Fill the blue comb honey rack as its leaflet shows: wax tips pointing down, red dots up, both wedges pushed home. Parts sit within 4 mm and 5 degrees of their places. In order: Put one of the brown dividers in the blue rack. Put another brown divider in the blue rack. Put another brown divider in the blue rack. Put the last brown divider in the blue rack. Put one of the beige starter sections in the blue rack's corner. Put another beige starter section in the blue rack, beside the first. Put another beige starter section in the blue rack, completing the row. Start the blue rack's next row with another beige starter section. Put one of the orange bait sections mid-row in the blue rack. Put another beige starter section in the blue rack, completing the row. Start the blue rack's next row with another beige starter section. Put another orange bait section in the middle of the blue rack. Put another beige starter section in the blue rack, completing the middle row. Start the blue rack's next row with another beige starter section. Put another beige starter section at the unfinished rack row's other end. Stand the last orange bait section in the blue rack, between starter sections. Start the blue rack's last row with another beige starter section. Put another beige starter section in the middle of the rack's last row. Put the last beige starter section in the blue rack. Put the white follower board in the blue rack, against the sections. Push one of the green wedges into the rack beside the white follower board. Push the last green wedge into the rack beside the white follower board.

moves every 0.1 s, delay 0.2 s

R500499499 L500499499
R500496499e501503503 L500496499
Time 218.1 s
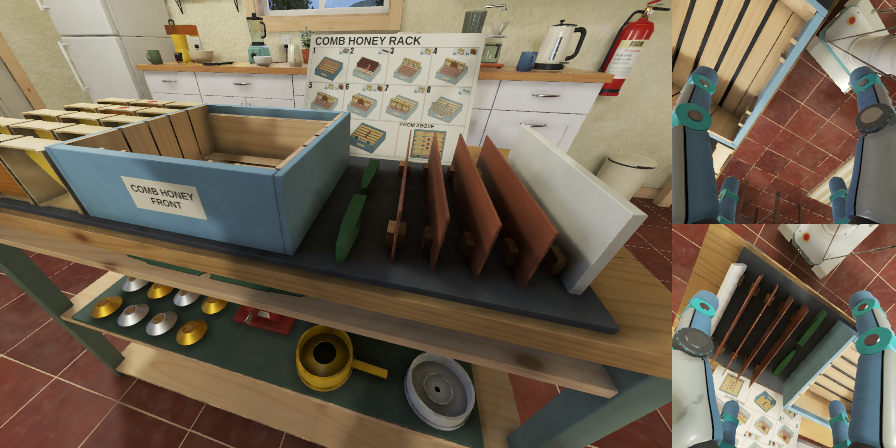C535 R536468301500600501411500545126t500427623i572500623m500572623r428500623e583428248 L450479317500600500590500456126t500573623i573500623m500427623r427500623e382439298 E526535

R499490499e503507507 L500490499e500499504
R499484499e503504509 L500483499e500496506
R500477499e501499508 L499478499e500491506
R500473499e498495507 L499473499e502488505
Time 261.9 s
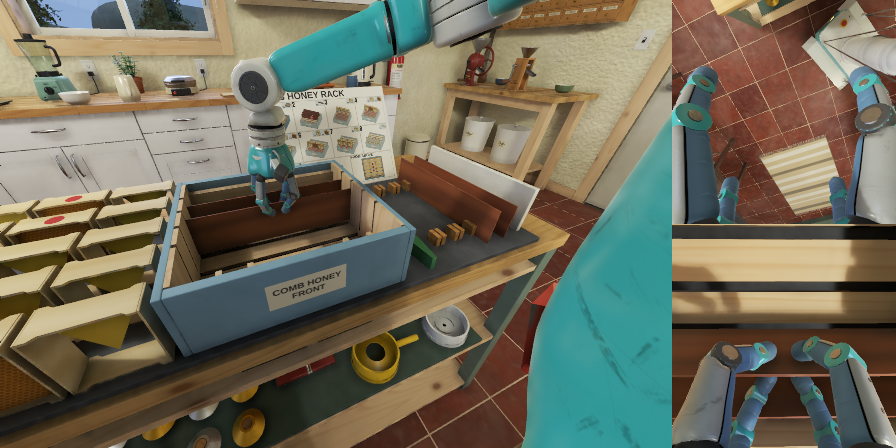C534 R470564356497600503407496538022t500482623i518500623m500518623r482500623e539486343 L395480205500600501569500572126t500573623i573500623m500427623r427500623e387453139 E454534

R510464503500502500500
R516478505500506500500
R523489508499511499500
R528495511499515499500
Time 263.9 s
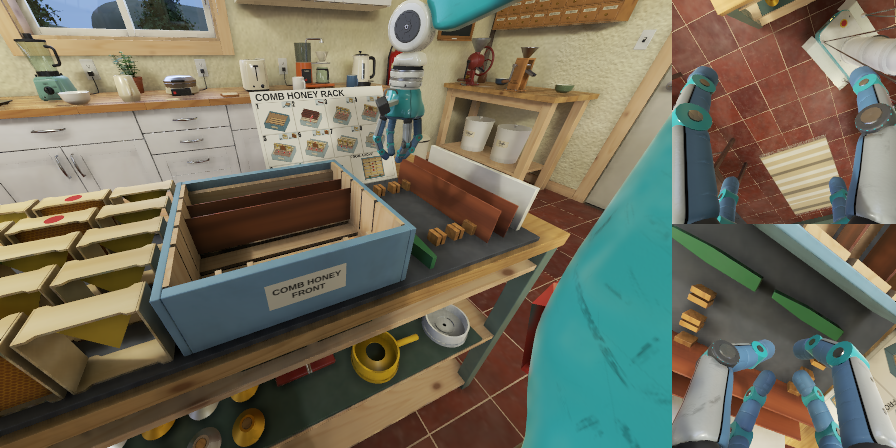C534 R536548381500600501490499599026t500480623i520500623m500520623r480500623e589467337 L395479205500600501569500572126t500573623i573500623m500427623r427500623e387453139 E454534

R537499514500518500500
R536499514499517500500e506494496
R532499512499516500500
R526500510500515499500
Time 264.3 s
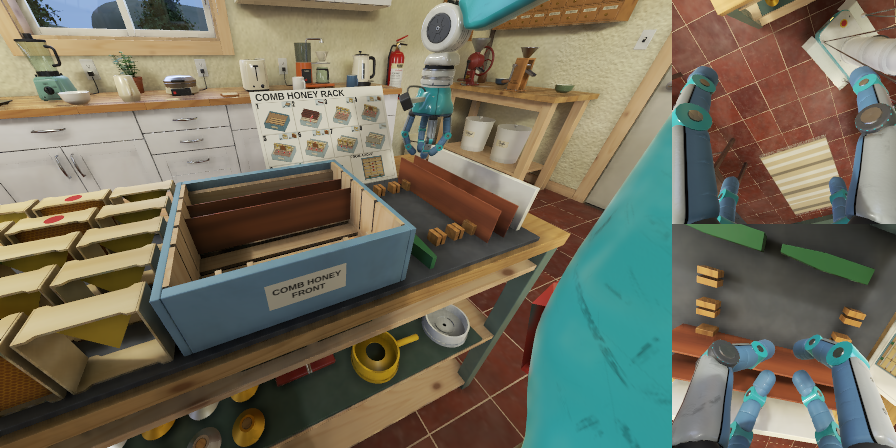C534 R553548387500600500518500598026t500480623i520500623m500520623r480500623e594465334 L395479205500600501569500572126t500573623i573500623m500427623r427500623e387453139 E454534

R522507507500511499500
R518512506500507500500
R511515504
R506515502
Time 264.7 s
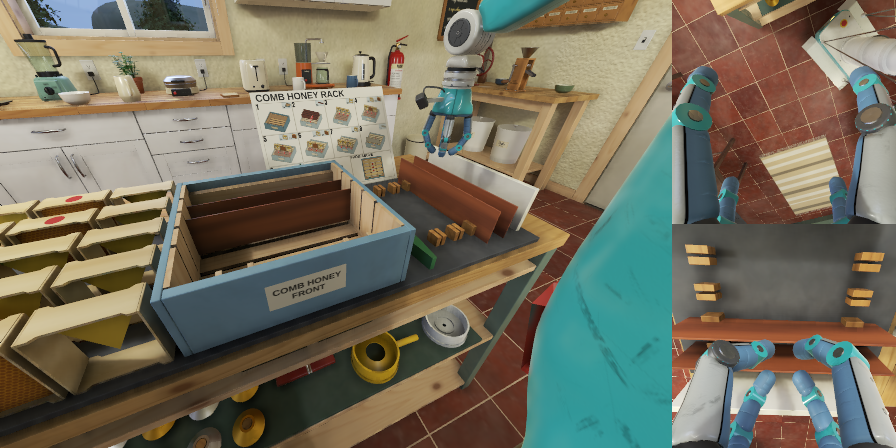C534 R564550391500600500537500593026t500480623i520500623m500520623r480500623e595466334 L395480205500600501569500572126t500573623i573500623m500427623r427500623e387453139 E454534

R502509500
hold
hold
hold
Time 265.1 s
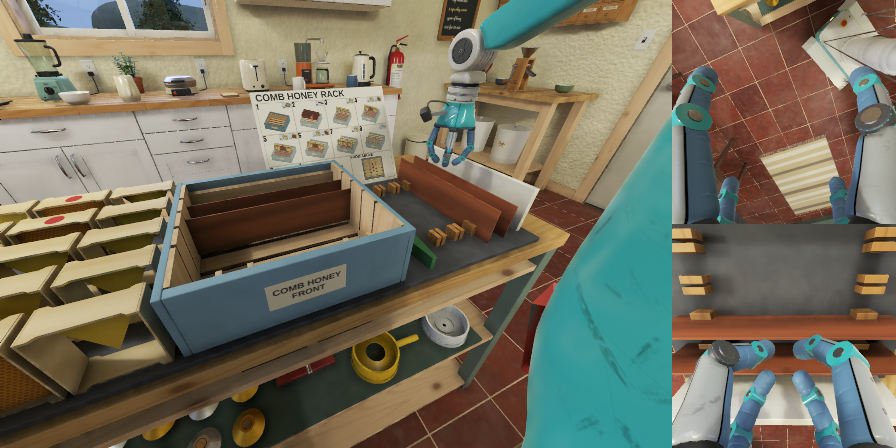C534 R566556392500600500538500592026t500480623i520500623m500520623r480500623e594469335 L395480205500600501569500572126t500573623i573500623m500427623r427500623e387453139 E454534

R500502500
R500507499
R501514499
R501520499
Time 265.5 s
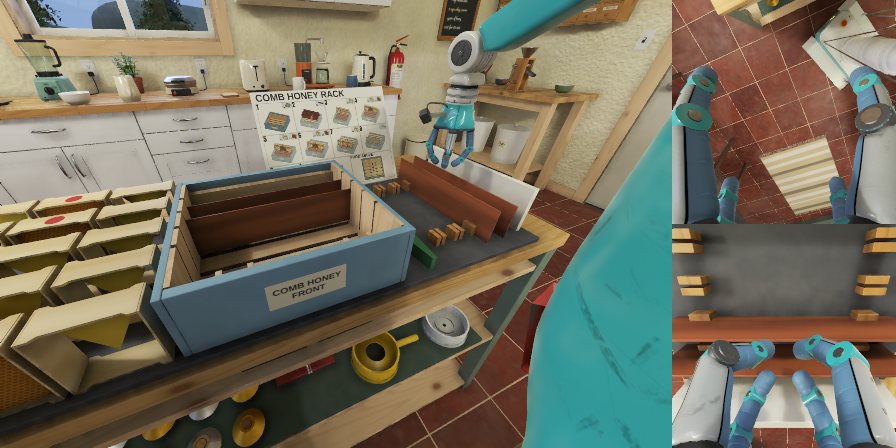C534 R566557392500600500538500592026t500480623i520500623m500520623r480500623e594469335 L395480205500600501569500572126t500573623i573500623m500427623r427500623e387453139 E454534

R500523499
R500522500
R500517499
R500509500
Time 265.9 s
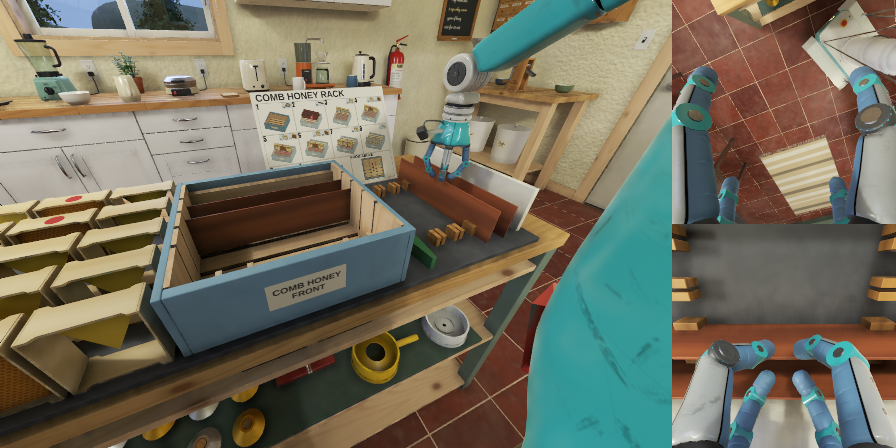C534 R566567392500600500538500592026t500480623i520500623m500520623r480500623e591475336 L395480205500600501569500572126t500573623i573500623m500427623r427500623e387453139 E454534

R501503500
hold
hold
R500499499t500505500i496500500m500495500r505500500
